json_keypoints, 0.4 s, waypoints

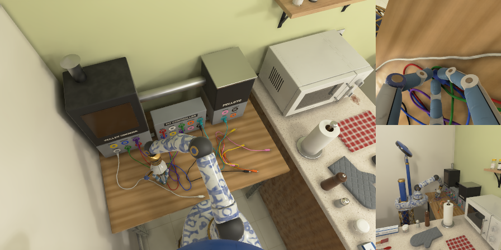R 428 204 21, -41 -4 -91, 91 9 -41, 11, tips 0 -18 146, 11 1 147, -11 1 147. Base. Camera 9 180 1335, 47 -15 -87, -32 -95 -1
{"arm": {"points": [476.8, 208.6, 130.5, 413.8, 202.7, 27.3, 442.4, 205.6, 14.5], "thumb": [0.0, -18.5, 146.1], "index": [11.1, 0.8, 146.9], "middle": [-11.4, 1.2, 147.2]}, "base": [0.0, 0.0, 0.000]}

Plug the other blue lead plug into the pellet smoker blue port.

{"arm": {"points": [471.2, 205.9, 142.8, 410.7, 203.8, 38.8, 428.7, 205.0, 30.2], "thumb": [0.0, -18.6, 146.1], "index": [-5.8, -0.8, 139.4], "middle": [5.4, -0.9, 139.6]}}
